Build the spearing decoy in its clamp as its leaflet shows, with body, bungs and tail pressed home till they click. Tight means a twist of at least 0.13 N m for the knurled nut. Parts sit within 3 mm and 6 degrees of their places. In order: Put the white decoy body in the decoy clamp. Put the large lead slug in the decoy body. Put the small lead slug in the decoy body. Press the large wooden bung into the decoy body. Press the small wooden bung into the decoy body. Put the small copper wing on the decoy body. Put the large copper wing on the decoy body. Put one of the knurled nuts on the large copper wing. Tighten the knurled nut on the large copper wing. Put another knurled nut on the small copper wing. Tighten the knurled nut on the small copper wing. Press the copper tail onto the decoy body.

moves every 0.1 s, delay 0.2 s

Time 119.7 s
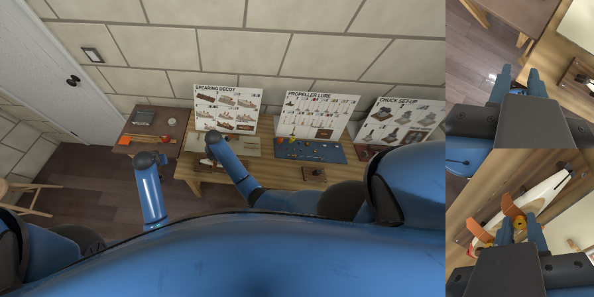C561 R490694338500600500415500553024e536647275 L421678330490591541597500525028e446651233

R500499500501488500500
hold
hold
hold
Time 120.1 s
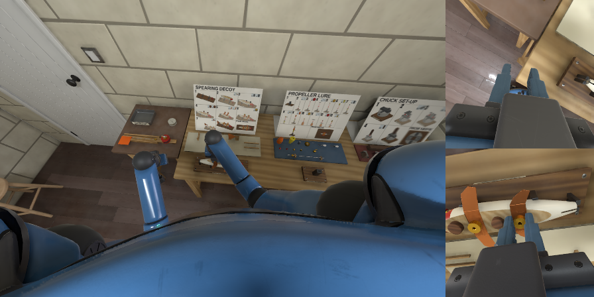C561 R490694338500600500400500504018e536647274 L421678330490591541597500525028e446651233

hold
R500500499500525501500
R500500499500550501500
R500500499499557500500
R500500499499558500500
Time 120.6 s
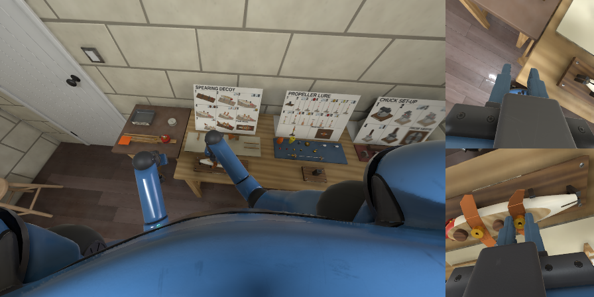C561 R490694338500600501405500530018e536647274 L421678330490591541597500525028e446651233

R500500500500558500500
R500500500500558500500
R500500500500559500500
R500500500500559500500
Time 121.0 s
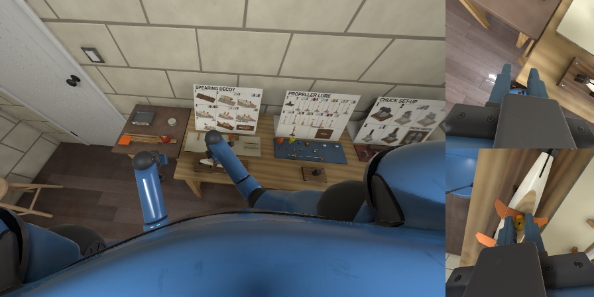C561 R490694338500600500463500593018e536647274 L421678330490591541597500525028e446651233

R500500500500558501500
R500500500500558501500
R500499500500559500500
R500499500500558500500
